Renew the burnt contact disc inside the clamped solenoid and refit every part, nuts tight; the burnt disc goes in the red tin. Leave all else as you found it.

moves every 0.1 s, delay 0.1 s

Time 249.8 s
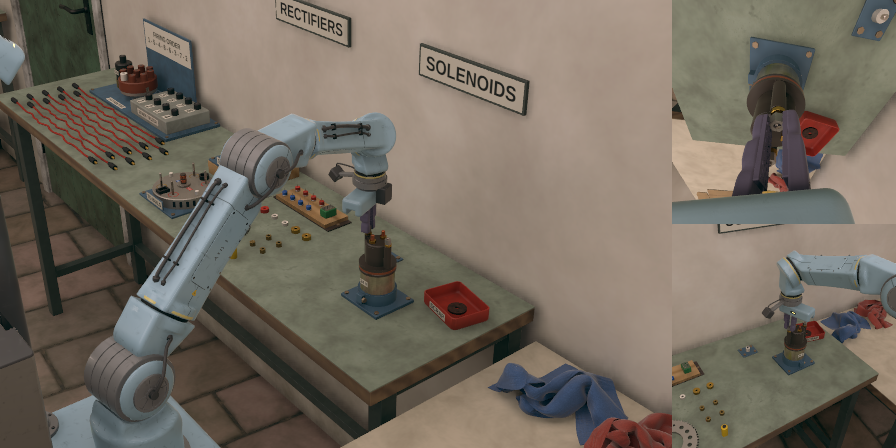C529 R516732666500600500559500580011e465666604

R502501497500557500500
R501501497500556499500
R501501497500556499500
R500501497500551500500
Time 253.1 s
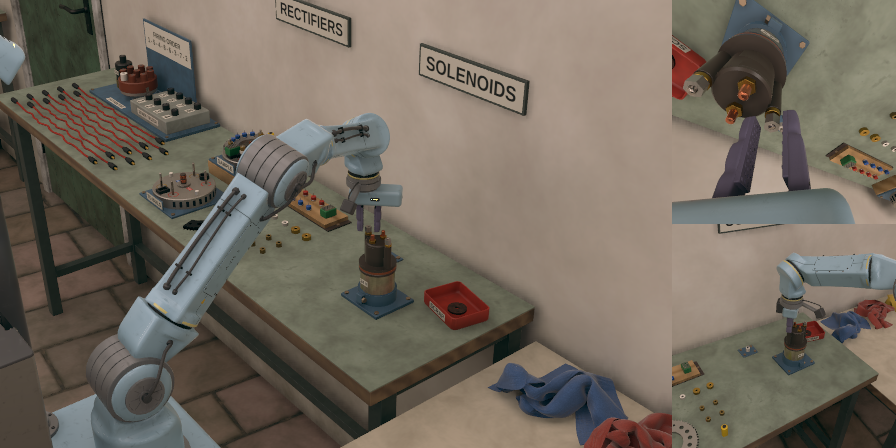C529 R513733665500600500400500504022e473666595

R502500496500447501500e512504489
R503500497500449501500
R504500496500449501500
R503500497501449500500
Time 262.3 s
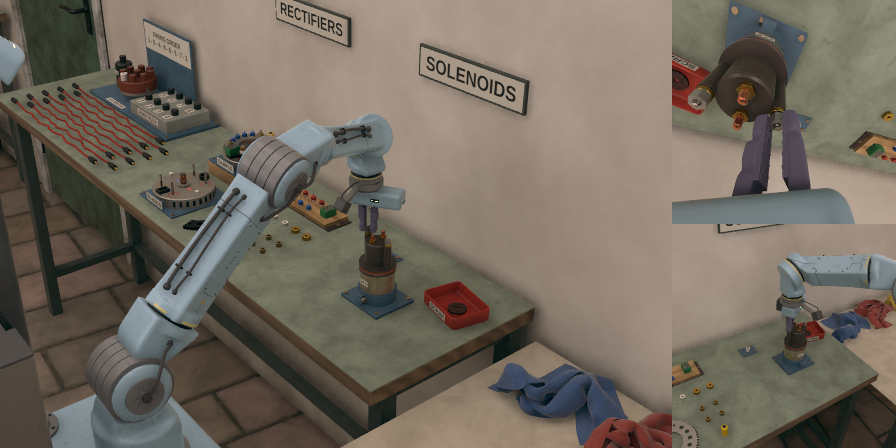C529 R514733665500600501410499544011e473667596

R502500502499554500500
R503500502500554499500
R503500501500556499500e494500507
R503500501500555500500
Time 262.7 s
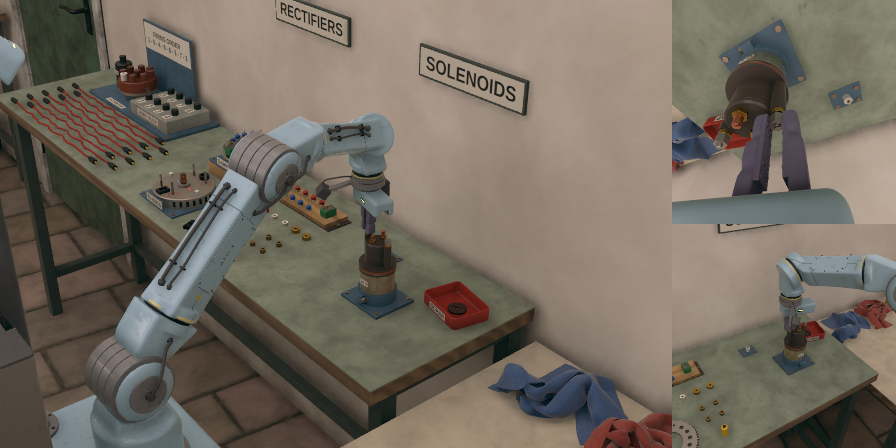C529 R515733666500600500470500595011e469666600

R503500500500555500500
R503500500500554500500
R503500499499556500500
R503500499499555500500
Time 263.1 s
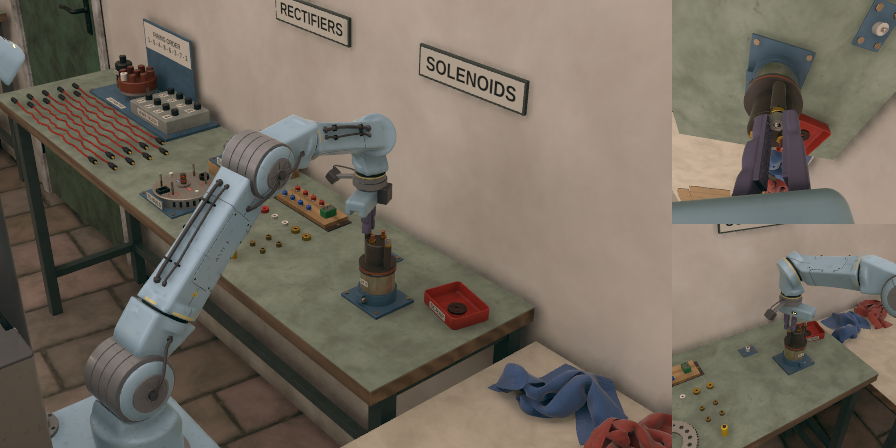C529 R516733666500600500549500587011e466666603

R502500498500556499500
R502500498500555499500
R501500498500556500500e493499505
R501500498500556500500
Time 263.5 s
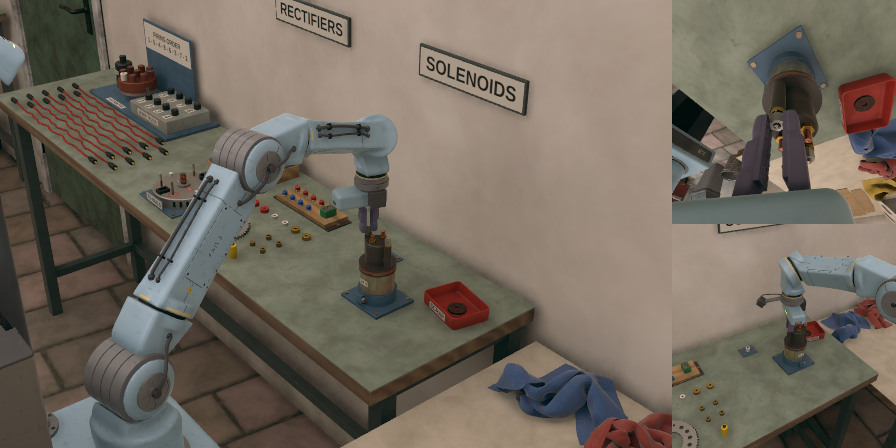C529 R517733665500600500598500521011e462666607

R500500498500551500500
R500500499500541499500
R500500499500528499500
R500500500500514500500
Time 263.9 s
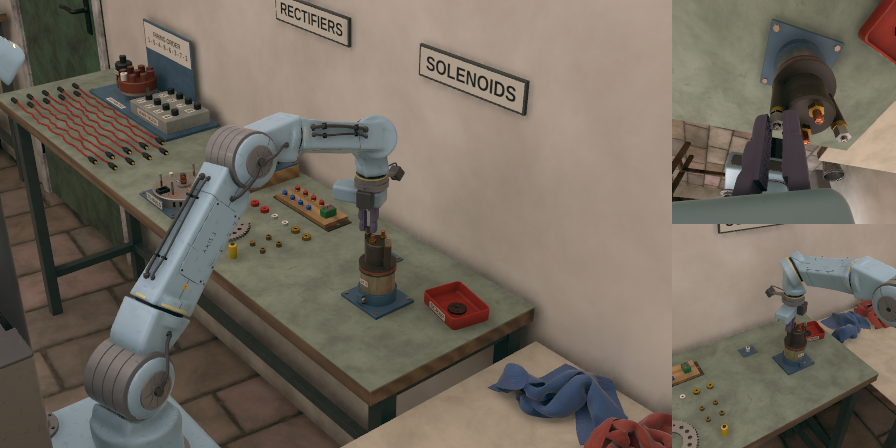C529 R517733664500600500589500455011e459666609

hold
hold
R502500500500499500511
R504500499500497500500
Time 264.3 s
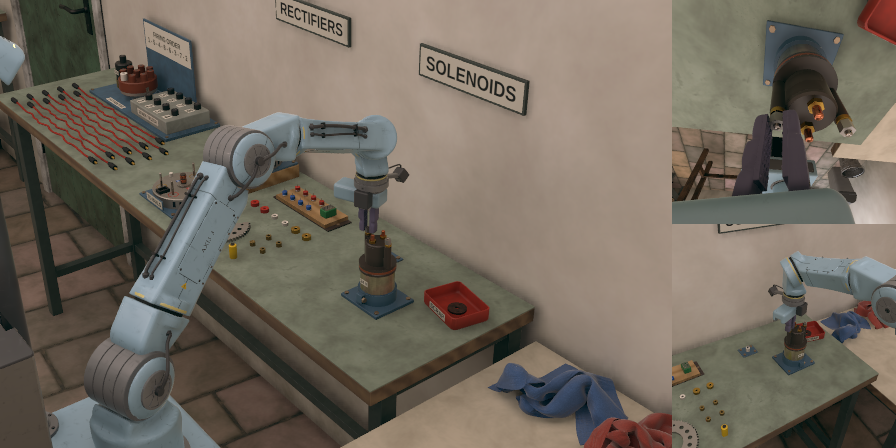C529 R517733664500600500585500448011e458666610

R504501499500487500500
R502501501500475500500
R502500503500461500500
R501500504500450500500
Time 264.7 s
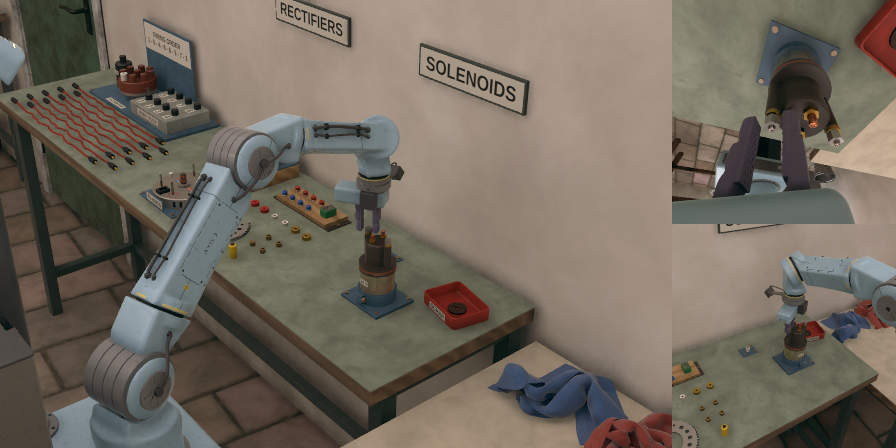C529 R518733664500600500596500472022e459666609

R500500505500445501500
R499500505500444501500
R498500505500444500500e511502492
R496500504500445500500e510501492
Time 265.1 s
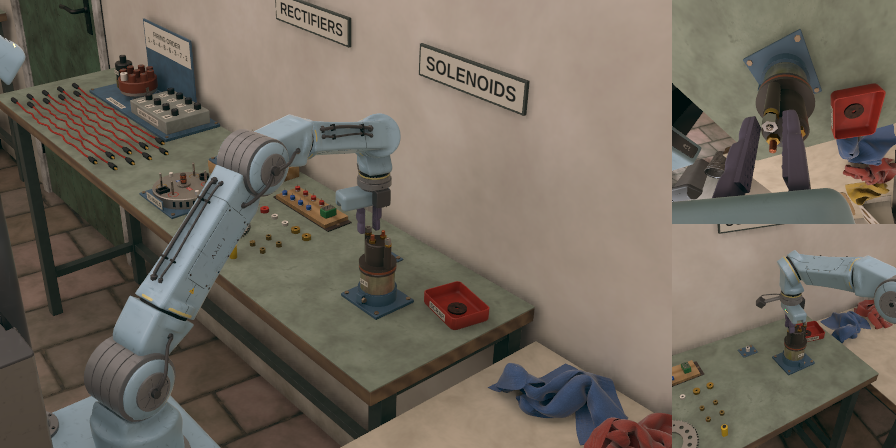C529 R518733666500600500586500551022e464667607

R496500503500445500500
R495501503500444500500
R495500501500444500500
R495500500500445501500
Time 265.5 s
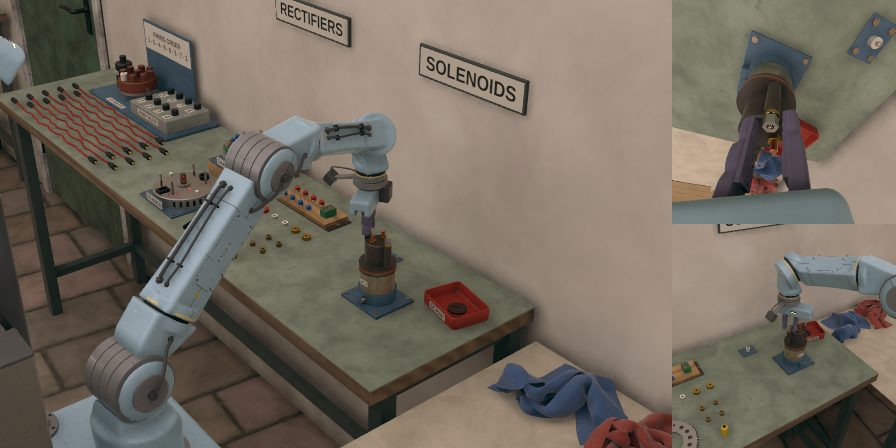C529 R516733667500600500520500598022e467667603

R495500499500446501500
R495500499500446500500
R495500498500445500500
R496500496500445500500
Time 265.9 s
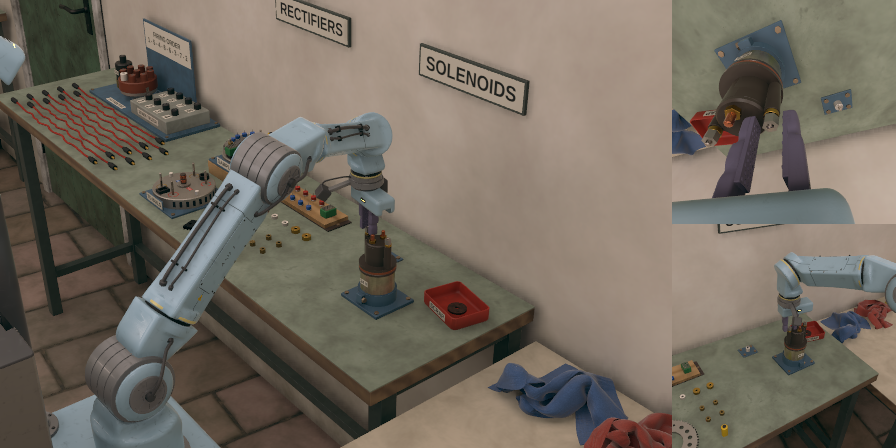C529 R514733667500600500441500581022e470667600

R498500495500446500500e509499488
R498499495500446500500e510500488
R499500495500447500500
R500501495500448500500
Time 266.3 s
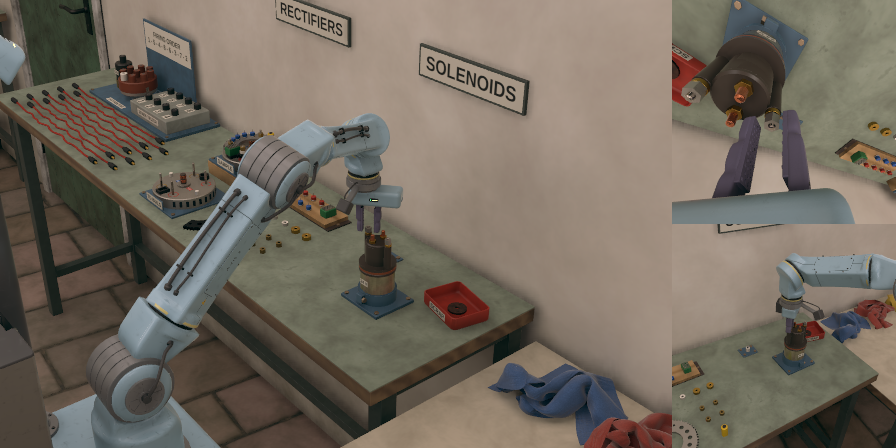C529 R513733665500600500401500513022e473667596

R501500495500447501500
R502500496500448501500
R503500496500449500500
R503500497500450500500
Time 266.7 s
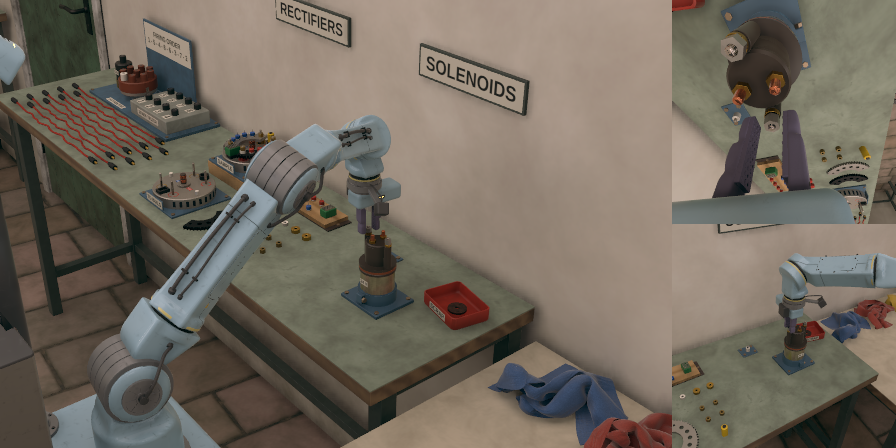C529 R513733663500600500421500439022e476667592

R504500498500450501500
R504500498500452501500e511506493
R504500498500460500500
R503500499500472500500
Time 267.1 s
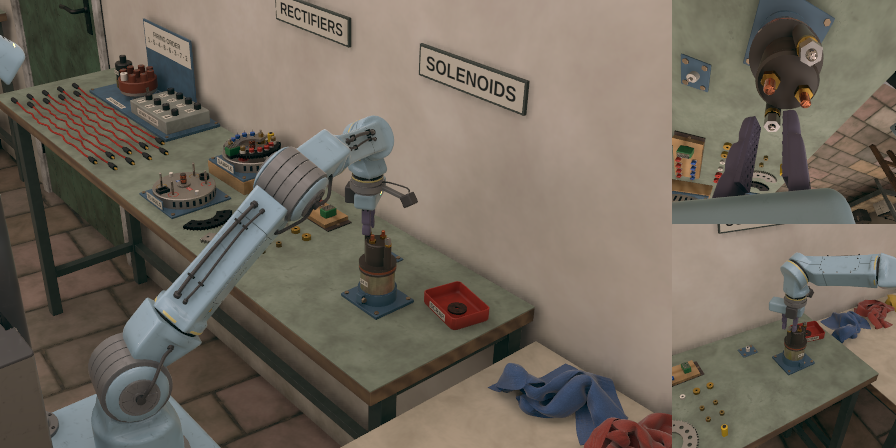C529 R515733662500600500480500402022e480669589

R501500501500486500500
hold
hold
R500500502500501500486
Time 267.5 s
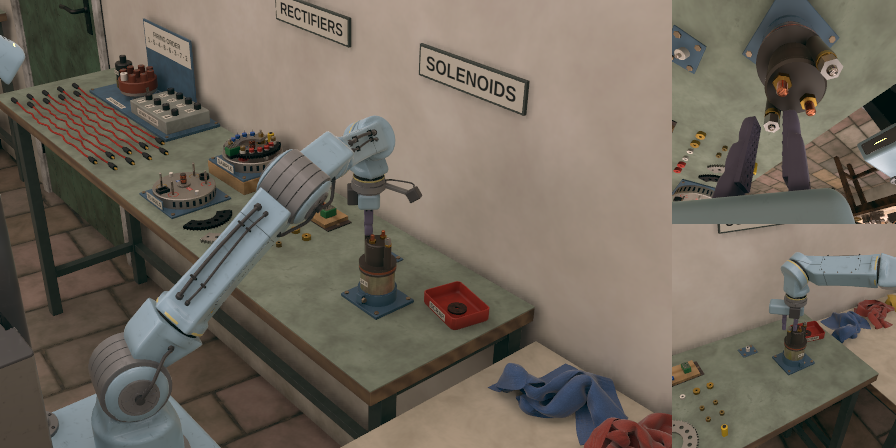C529 R515733662500600500499500400022e482670589

R500500504500503500500
R499500504500512500500
R498500501500525500500
R498500501500538500495
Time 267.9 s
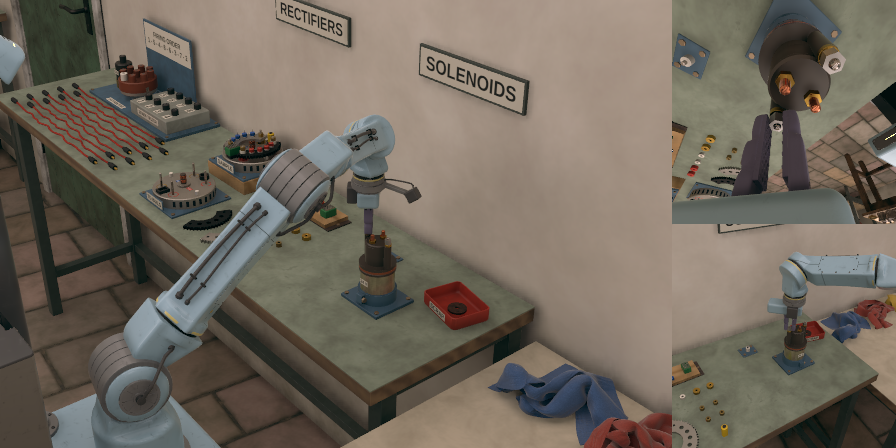C529 R515733663500600500486500401012e481670590

R498500501500546500500
R498500502500550500500
R498500502500552499500e493497504
R498500503500553499500
